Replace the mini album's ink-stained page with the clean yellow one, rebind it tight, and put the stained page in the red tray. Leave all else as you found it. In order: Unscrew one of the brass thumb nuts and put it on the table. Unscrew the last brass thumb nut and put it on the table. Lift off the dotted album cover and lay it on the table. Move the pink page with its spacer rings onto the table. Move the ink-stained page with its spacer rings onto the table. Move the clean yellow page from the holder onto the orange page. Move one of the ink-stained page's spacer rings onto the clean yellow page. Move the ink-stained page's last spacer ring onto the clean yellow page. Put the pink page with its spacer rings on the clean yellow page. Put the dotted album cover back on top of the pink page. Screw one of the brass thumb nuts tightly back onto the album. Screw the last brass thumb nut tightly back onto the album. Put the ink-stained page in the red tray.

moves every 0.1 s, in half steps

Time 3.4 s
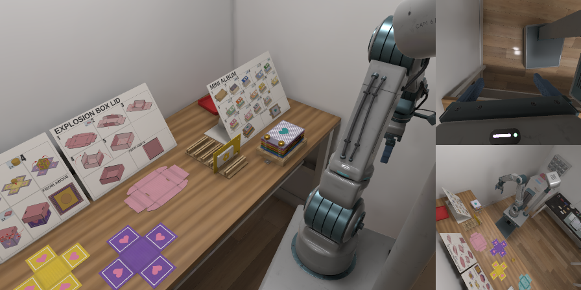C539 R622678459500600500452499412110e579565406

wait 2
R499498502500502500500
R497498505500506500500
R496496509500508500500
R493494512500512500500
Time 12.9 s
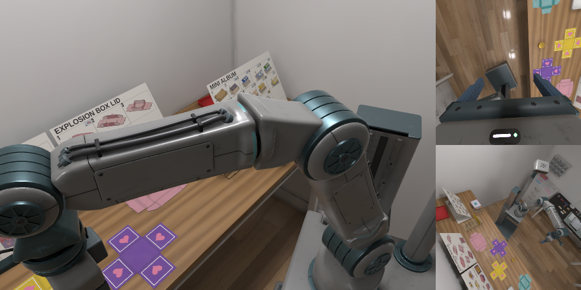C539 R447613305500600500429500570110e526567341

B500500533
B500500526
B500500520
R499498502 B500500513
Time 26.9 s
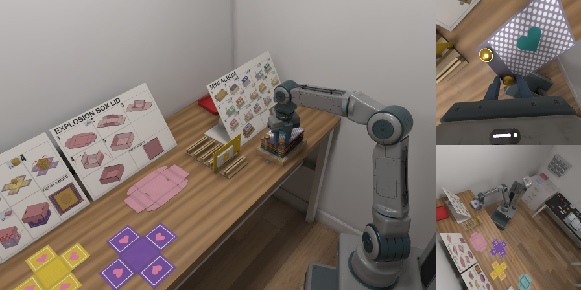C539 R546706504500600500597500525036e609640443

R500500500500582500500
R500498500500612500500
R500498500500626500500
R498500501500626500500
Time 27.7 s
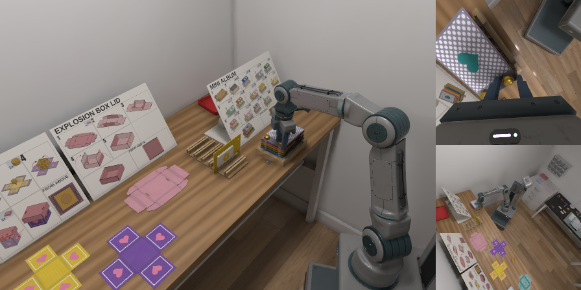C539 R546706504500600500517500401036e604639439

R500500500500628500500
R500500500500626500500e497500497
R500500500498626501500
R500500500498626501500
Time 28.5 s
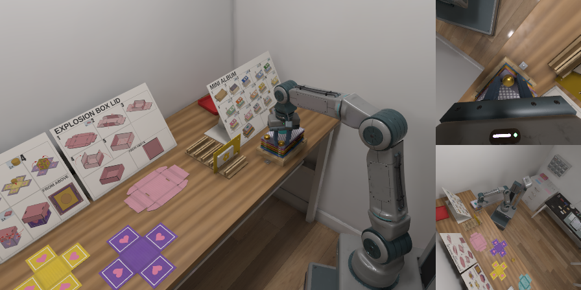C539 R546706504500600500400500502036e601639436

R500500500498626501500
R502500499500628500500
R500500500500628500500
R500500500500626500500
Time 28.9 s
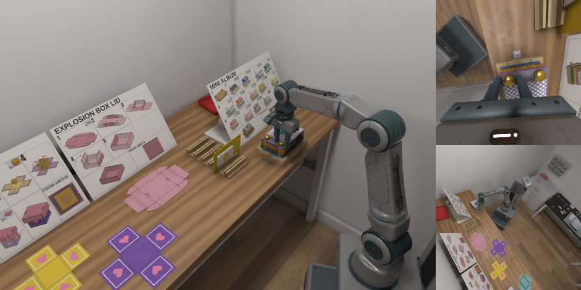C539 R546706504500600500439500579036e599639435

R500500500500626500500e498500499
R500500500500626500500
R500500500500628500500
R498500501500624500500
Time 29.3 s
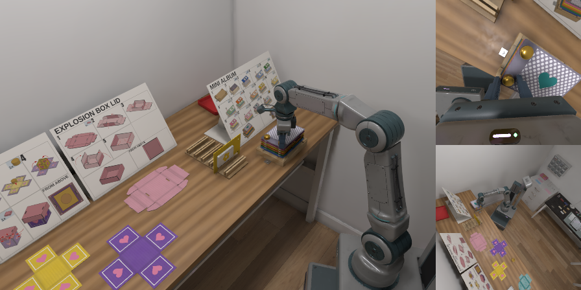C539 R546706504500600500523500597036e598639434

R500498500500602500500
R500500500500576500500
R500500500500542500500
hold
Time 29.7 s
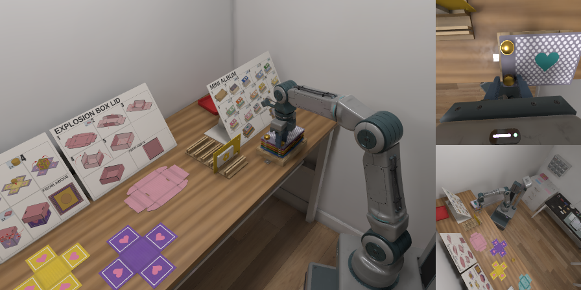C539 R546706504500600500563500577036e597639433

hold
hold
R500500500500474500482
R500500500500446500500
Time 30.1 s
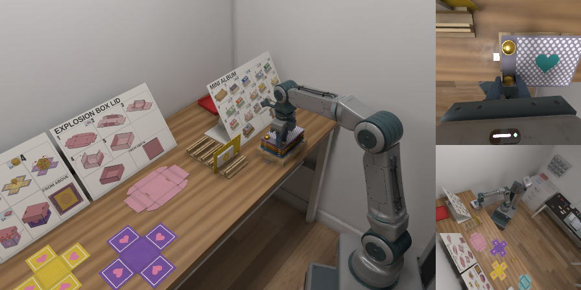C539 R546706504500600500554500584025e597639433

R500500500500414500500
R500500500500390500500
R500500500500376500500
R500500500500372500493
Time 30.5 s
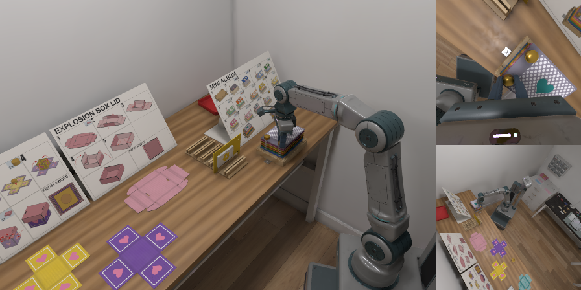C539 R546706504500600500482500598024e598639434

R500500500500372500504
R500500500500374500500e515498508
R500500500501374502500
R500500500501372502500
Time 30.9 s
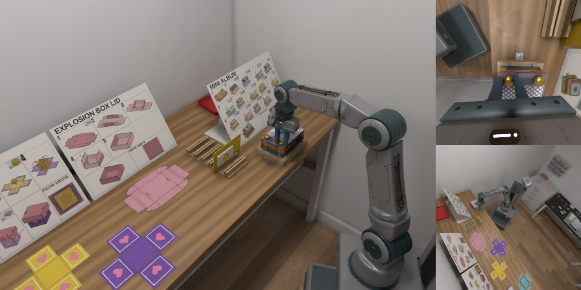C539 R546706504500600500412500548024e600638436

R500500500502372499500
R500500500502374499500
R500500500500374500500
R500500500500372500500
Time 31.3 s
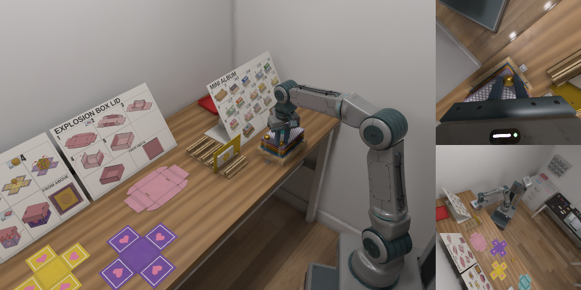C539 R546706504500600500407500462024e601639436

R500500500500372500500
R500500500500372500500
R500500500502374499500
R500500500502374499500e513502509
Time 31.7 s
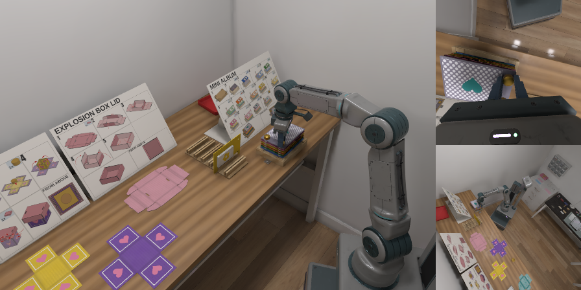C539 R546706504500600500470500404024e603639437

R500500500500374500500
R500500500500372500500
R500500500500372500500
R500500500500372500500
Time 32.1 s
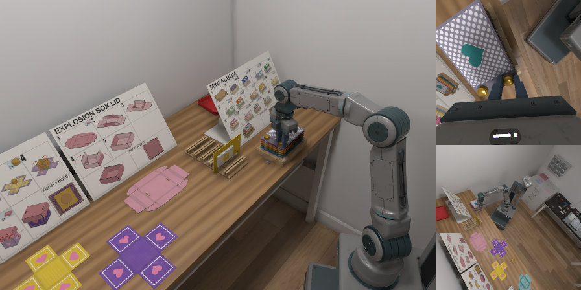C539 R546706504500600500556500417024e605639439

R500500500501374502500
R500500500501374502500
R500500500502372501500
R500500500502376501500e516504512
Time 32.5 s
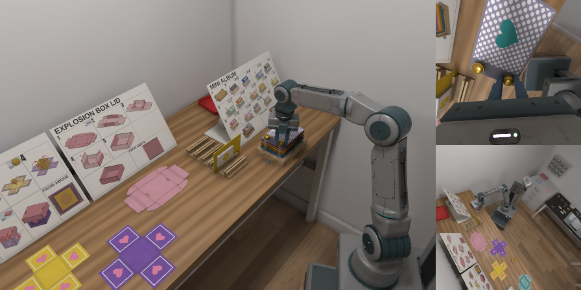C539 R546706504500600500600500491024e607640441

R500500500500398500500
R500500500500430500512
R500500500500482500500
R500500500500534500500
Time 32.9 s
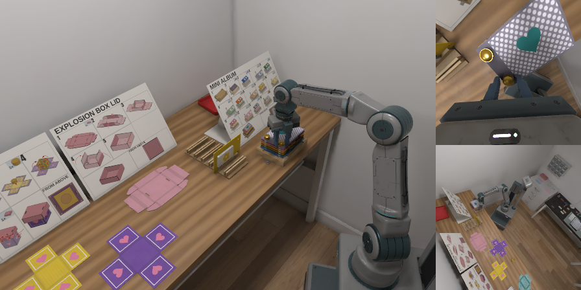C539 R546706504500600500597500525036e608640443

R500500500500582500500
R500500500500612500500
R499500498500624500500
R500500500500626500500
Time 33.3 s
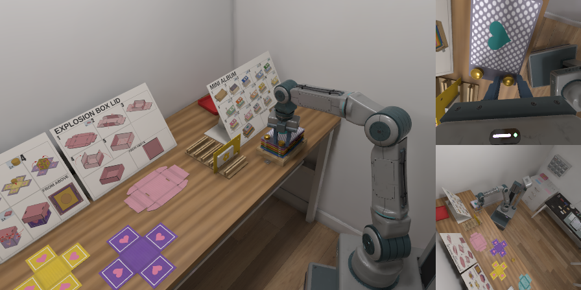C539 R546706504500600500588500452036e606640441

R500498500500628500500
R500500500498628501500
R500500500498628501500
R500500500500626500500
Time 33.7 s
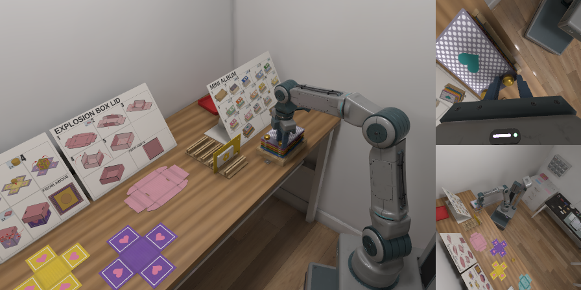C539 R546706504500600500517500401036e604639438

R500500500500626500500
R500500500500626500500e496498499
R500500500498628501500
R500500500498628501500
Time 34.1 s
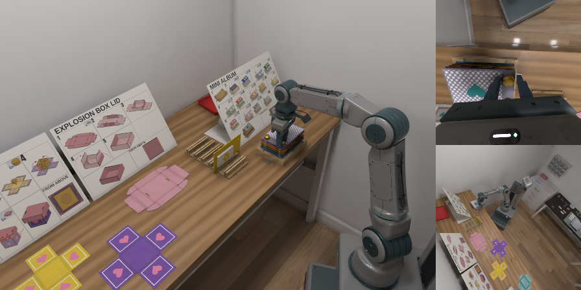C539 R546706504500600500435500424036e603639437

R498500499498626501500
R500498500500626500500
R500498500500628500500
R500500500500628500500
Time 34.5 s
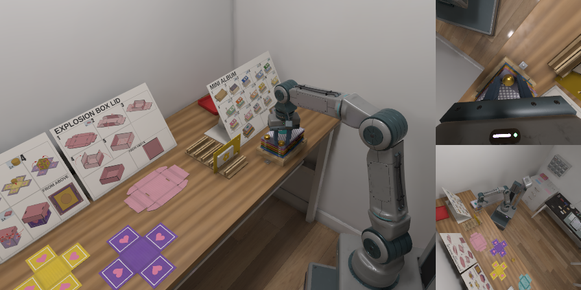C539 R546706504500600500400500503036e601639436

R500500500498626501500
R500500500498626501500
R500500500500626500500
R500500500500626500500
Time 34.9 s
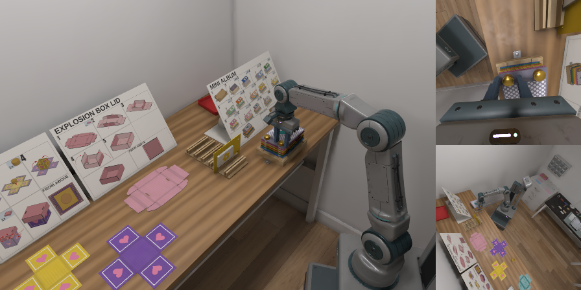C539 R546706504500600500430500572036e599639435

R500500500500628500500e498500499
R500500500500628500500
R500500500500628500500
R500500500500622500500
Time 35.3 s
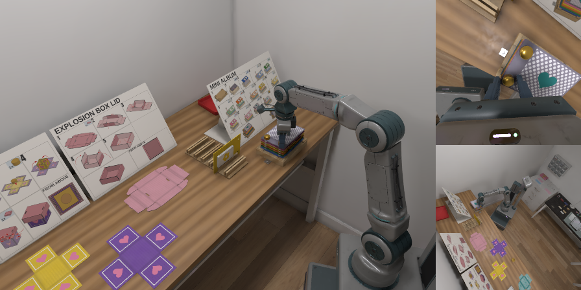C539 R546706504500600500523500597036e598638434

R500500500500602500500
R500500500500576500500
R500500500500542500500
hold
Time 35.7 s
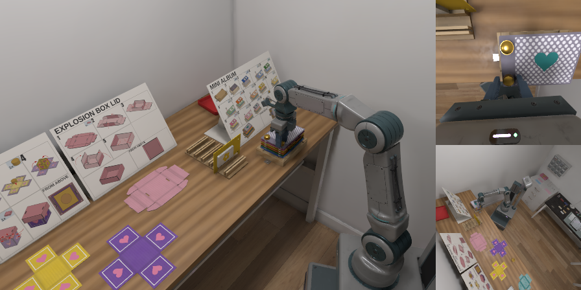C539 R546706504500600500563500577036e597638433

R500500500
hold
hold
R500500500500476500482
R500500500500446500500
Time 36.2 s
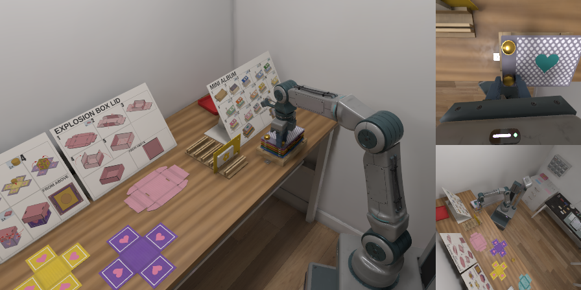C539 R546706504500600500555500584024e597639433

R500500500500412500500
R500498500500390500500
R500498500500376500500
R500498500500374500493
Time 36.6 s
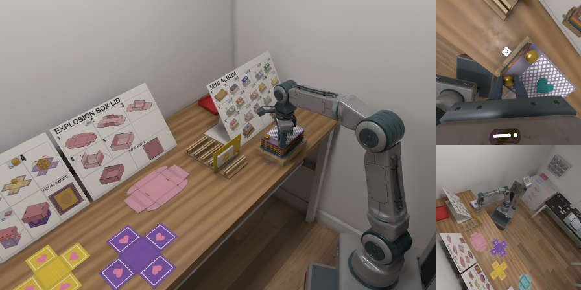C539 R546706504500600500481500598024e598638434

R500498500500372500504
R500498500500372500500e513500509
R500498500500372500500
R501498502500374500500
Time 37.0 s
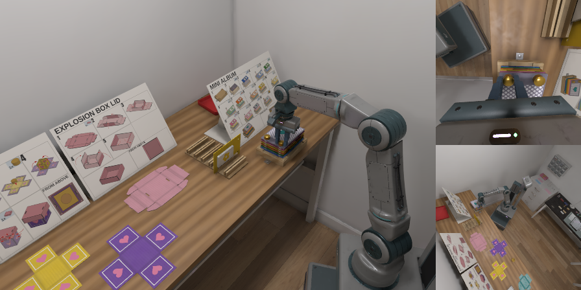C539 R546706504500600500418500557024e600639435

R500500500501374502500
R500500500501374502500
R500498500502372499500
R500498500502372499500
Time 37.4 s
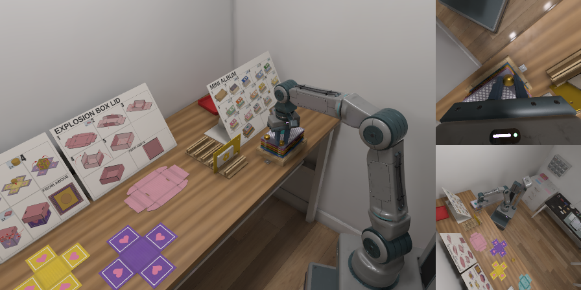C539 R546706504500600500408500462024e601639436

R500500500502372499500
R500500500500374500500
R500498500500374500500e511502511
R500498500502374499500
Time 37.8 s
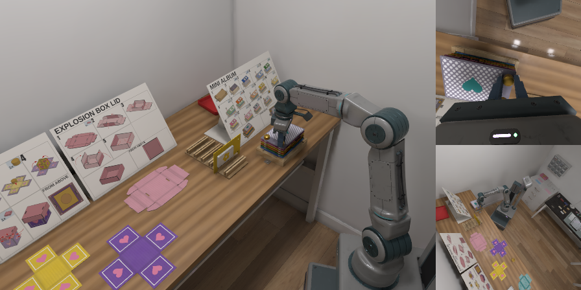C539 R546706504500600500471500404024e603639437

R500498500502372499500
R500500500502372499500
R500500500500372500500
R501500502500374500500
